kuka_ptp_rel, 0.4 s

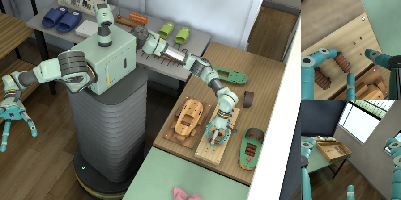R joints 145 15 63 137 69 135 94, 206 -622 1341, 77 -63 -7, -64 -77 -1, 142, tips 0 -82 147, 71 41 147, -71 41 147. L joints 66 29 -60 69 -130 96 -72, 624 156 878, 10 -38 -92, 24 -89 39, 63, tips 0 39 146, 34 -20 147, -34 -20 147. Torso joints 375. Base. Camera 964 -829 2268, -41 52 -75, 76 65 4

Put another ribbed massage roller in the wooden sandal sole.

L: GRIP(52.5)
L: SET_thumb({thumb_x 0.0, thumb_y -4.6, thumb_z 0.0})
L: SET_index({index_x -4.2, index_y 1.9, index_z 0.0})
L: SET_middle({middle_x 5.2, middle_y 3.6, middle_z -0.2})
